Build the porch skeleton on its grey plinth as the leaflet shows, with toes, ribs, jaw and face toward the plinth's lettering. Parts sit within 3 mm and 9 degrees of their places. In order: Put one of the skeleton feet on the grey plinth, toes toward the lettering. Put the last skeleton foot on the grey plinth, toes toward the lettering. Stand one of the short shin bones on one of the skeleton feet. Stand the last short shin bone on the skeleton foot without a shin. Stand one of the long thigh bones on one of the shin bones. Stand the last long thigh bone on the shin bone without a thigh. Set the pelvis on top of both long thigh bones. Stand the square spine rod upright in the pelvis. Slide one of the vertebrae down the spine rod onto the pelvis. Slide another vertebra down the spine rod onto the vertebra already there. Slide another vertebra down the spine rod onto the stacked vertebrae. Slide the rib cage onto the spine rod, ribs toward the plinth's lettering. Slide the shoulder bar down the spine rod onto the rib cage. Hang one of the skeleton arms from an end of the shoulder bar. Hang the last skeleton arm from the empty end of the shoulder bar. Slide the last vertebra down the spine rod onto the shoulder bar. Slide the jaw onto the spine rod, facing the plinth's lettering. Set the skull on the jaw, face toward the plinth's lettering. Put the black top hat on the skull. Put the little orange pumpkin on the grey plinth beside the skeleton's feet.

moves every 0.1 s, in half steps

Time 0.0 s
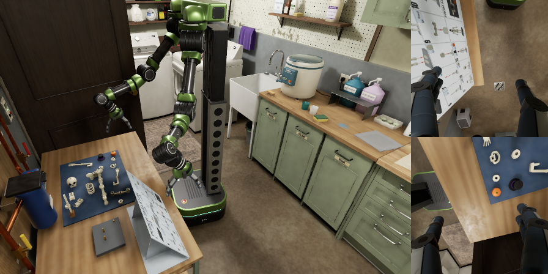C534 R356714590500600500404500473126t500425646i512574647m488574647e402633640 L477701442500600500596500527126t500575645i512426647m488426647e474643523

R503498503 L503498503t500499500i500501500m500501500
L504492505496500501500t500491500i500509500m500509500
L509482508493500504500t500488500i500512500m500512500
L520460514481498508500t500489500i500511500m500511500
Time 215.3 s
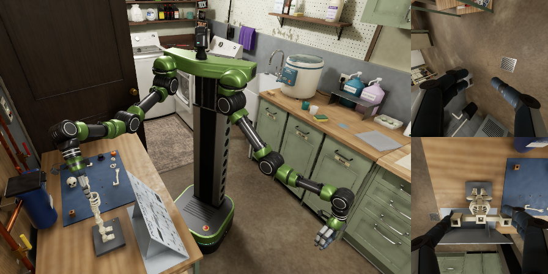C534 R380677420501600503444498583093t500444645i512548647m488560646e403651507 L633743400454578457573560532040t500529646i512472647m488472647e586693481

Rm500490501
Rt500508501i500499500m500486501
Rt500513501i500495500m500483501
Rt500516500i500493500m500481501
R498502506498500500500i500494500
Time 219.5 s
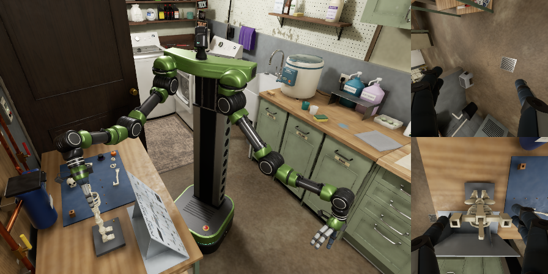C534 R380688420501600501444500583114t500434645i512565647m488565647e403660509 L633742400454578457573560532126t500573646i512429647m488428647e586693481

R494472504t500505501i500496500m500496500 L504464490490502490500i500512500m500512500
R488456504t500513501i500488500m500488500 L501430476481504483500t500489500i500511500m500511500
R478446507498502502500t500513500m500488500 L495398462473508475500t500489500i500511500m500511500
R456448517496506504500t500511500i500489500m500488500 L472376447469514469500t500488500i500511500m500511500
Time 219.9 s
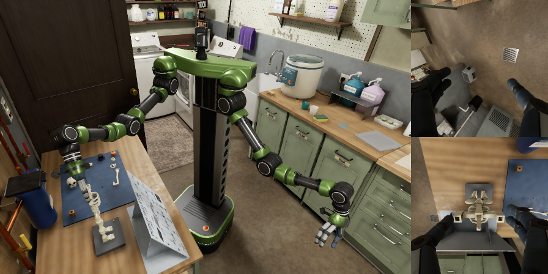C534 R378681420500600500444500583092t500446646i512554647m488554647e402656509 L633731395461577450580555523097t500558646i512444647m488443647e584695481

R431462530496512504500t500511500i500489500m500489500 L446368438467520465500t500488500i500511500m500511500
R402476555494522506500t500512500i500488500m500488500 L416372434467526467500t500489499i500511499m500511500
R378486578492530508500t500511500i500488500m500488500 L396380435467528469500t500488493i500511494m500511495
R371496602490534510500t500511500i500488500m500488500 L380394439471530471500t500488489i500512490m500512491
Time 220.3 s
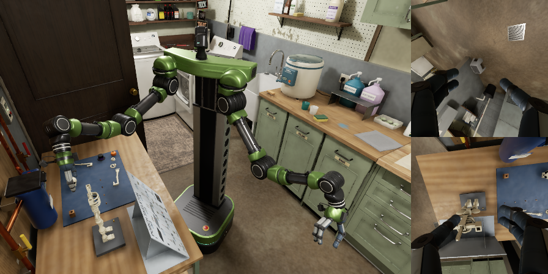C534 R361677429496600497455501590066t500458646i512541647m488541647e396658512 L620710383468574441591541502068t500543642i512458644m488457645e576698479

R373502616490534512500t500512500i500488500m500488500 L370402442473532473500t500487485i500513485m500513485
R382512629490536512500t500512500i500488500m500489500 L360412448475534475500t500488489i500512489m500511488
R392520637490536512500t500504499i500497499m500497499 L355420454477534477500t500489494i500511493m500510492
R402530645492534510500t500503500i500497500m500497500 L349426460477534479500t500490498i500510498m500510497
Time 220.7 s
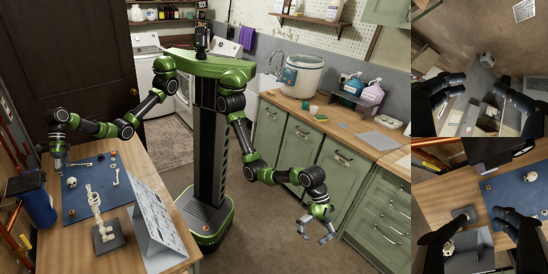C534 R341679449488599492474504597046t500469645i512531646m488531646e388673524 L597696374468571437595526480040t500529630i512472631m488471631e567701476

R412536649492534510500t500503499i500498499m500497499 L345430466477534479500t500494499i500506499m500506499
R424542654492532510500t500509498i500493499m500493499 L341436474479536481500t500494500i500505500m500505500
R434548658492532510500t500501500i500499500m500499500 L339440481479536481500t500499500i500501500m500501500
R445552660492530508500t500505499i500496500m500496500 L338444487481536483500t500495498i500504499m500503499
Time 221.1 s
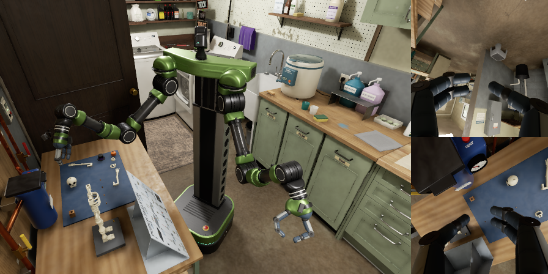C534 R328686474481598490492509599037t500473645i512528646m488527646e385689539 L570686369463568436591511459029t500523630i512477631m488476631e556703474

R453556661494530508500t500497501i500501501m500501501 L336448493481534483500t500499500i500502500m500503500
R461560661494528508500 L334452499482534485500t500496498i500503499m500503499
R469562663494526508500 L332456505482536485500t500500501i500501500m500502500
R475564663494526508500 L332460511484536484500
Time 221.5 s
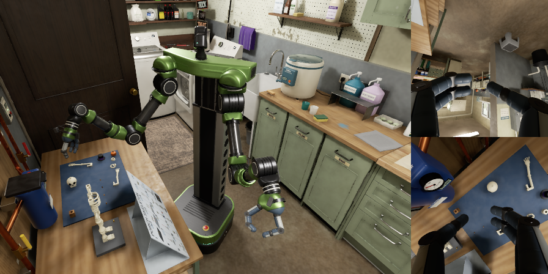C534 R322696501475596489508513599039t500471645i512528647m488528647e388703556 L543678369457565437581497442023t500520629i512480630m488479630e545705473

R481566663494526508500 L332462517484536484500
R487568662494524508500 L333466525484536486500
R491570660494524506500 L333470531484536486500
R496568652496522506500 L335474537486536486500
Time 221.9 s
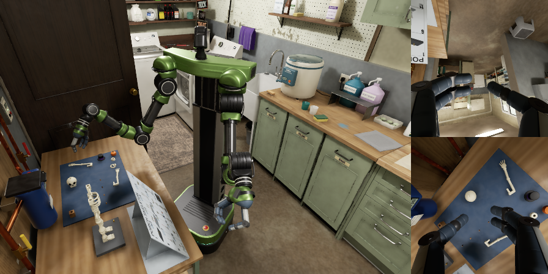C534 R319708527469594490521517596040t500471645i512528647m488528647e397715573 L514672372451564441567484427024t500521630i512480630m488480630e534706473

R500564638496520506500 L335476541486534486500
R505552608498514504500 L337480547486536488500
R506536576498510502500 L337484553488536488500
R505520542 L340488557488536488500
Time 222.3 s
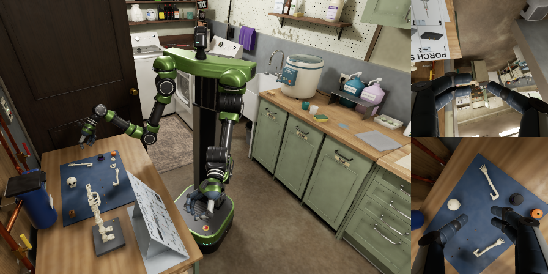C534 R319716544466594490528520594040t500471645i512528647m488528647e407721583 L487670380444564447549474417024t500521630i512480630m488480630e523707475

L350490558488534488500
R502502508 L393492543492524492500
L443496526
hold
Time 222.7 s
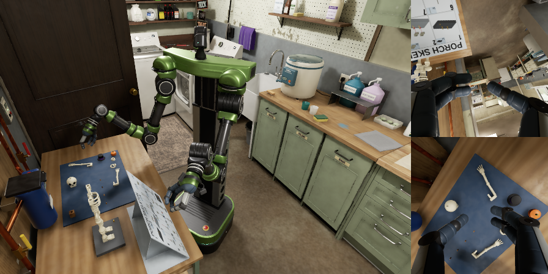C534 R319717546466594491529520594040t500471645i512528647m488528647e409722584 L470669387441564451537468413024t500521630i512480630m488480630e515707478

hold
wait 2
L502498502
hold
R502498498 L504498502
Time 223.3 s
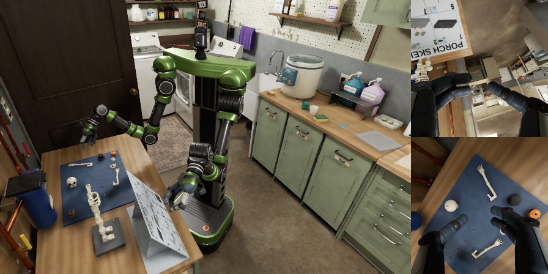C534 R319717546466594491529519594040t500471645i512528647m488528647e409722584 L469669387440564452537468413024t500521630i512480630m488480630e514707478

hold
L504500500
hold
hold
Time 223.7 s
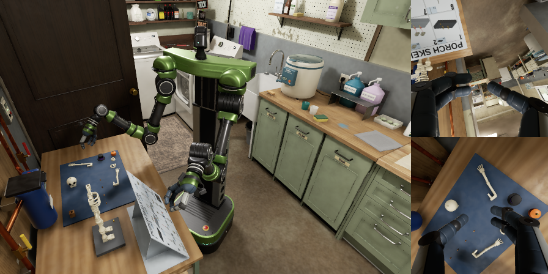C534 R319717546466594491529519594040t500471645i512528647m488528647e409722584 L470669387440564452537468413024t500521630i512480630m488480630e515707478

hold
L453498525496512496500
L403498551492522492500
L364500572490532488500
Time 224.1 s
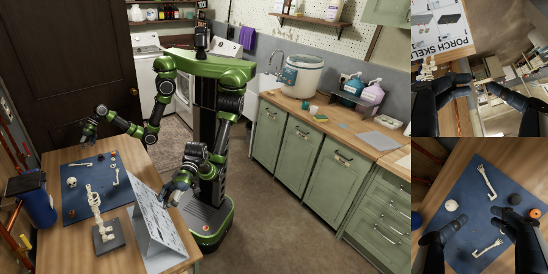C534 R319717545466594491529519594040t500471645i512528647m488528647e409722584 L460669391439564454530465411024t500521630i512480630m488480630e512707479

L352502582490534488500
L352506588492534486500
L357510592492534486500
L361514596492534486500
